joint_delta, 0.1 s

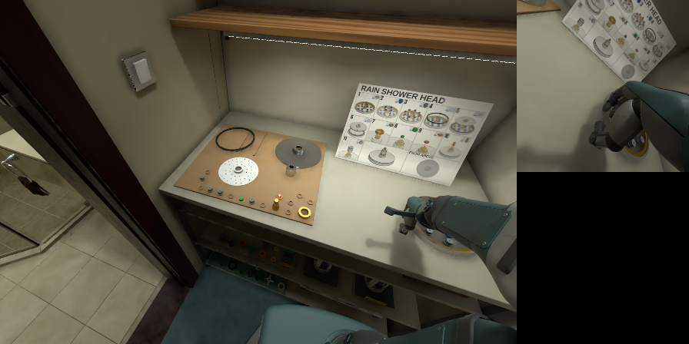R joints 24 -8 139 10 -5, 428 -154 39, 0 -6 -100, 94 -35 3, 13, tips 17 27 106, 18 67 108, 6 43 74. Torso joints 477. Base. Camera 19 192 581, 68 17 -72, 24 -97 0

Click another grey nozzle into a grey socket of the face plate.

R422464523516509500t500500500i500500500m500500500 B500500500
